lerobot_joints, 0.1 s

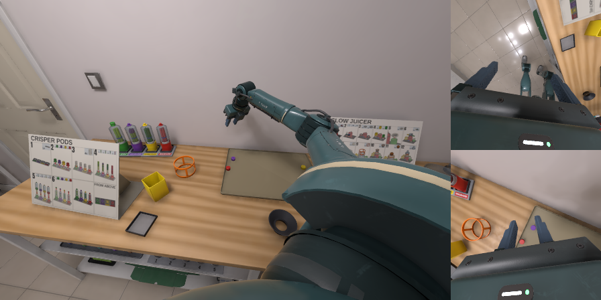R joints 73 61 -59 63 -110 71 10, 606 -542 235, 49 -10 -87, -20 -98 0, 37. L joints 129 42 -111 89 117 -97 43, 472 235 385, 0 0 -100, 0 -100 0, 110. Torso joints 427. Base. Head -41 36. Camera 95 -58 571, 61 -53 -58, -66 -75 0
{"right_j1.pos": 73.3, "right_j2.pos": 61.4, "right_j3.pos": -59.1, "right_j4.pos": 63.4, "right_j5.pos": -109.9, "right_j6.pos": 71.0, "right_j7.pos": 10.5, "right_grip.pos": 33, "left_j1.pos": 128.5, "left_j2.pos": 42.4, "left_j3.pos": -110.9, "left_j4.pos": 88.8, "left_j5.pos": 117.4, "left_j6.pos": -97.1, "left_j7.pos": 42.9, "left_grip.pos": 100, "t1.pos": 426.8, "forward.pos": 0.0, "left.pos": 0.0, "turn_left.pos": 0.0, "pan.pos": -41.0, "tilt.pos": 35.8}

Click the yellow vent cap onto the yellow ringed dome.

{"right_j1.pos": 73.3, "right_j2.pos": 61.3, "right_j3.pos": -59.2, "right_j4.pos": 63.3, "right_j5.pos": -110.0, "right_j6.pos": 71.1, "right_j7.pos": 10.5, "right_grip.pos": 33, "left_j1.pos": 128.4, "left_j2.pos": 42.4, "left_j3.pos": -110.9, "left_j4.pos": 88.7, "left_j5.pos": 117.4, "left_j6.pos": -97.1, "left_j7.pos": 42.8, "left_grip.pos": 100, "t1.pos": 426.8, "forward.pos": -36.3, "left.pos": -25.7, "turn_left.pos": -0.7, "pan.pos": -41.2, "tilt.pos": 35.8}
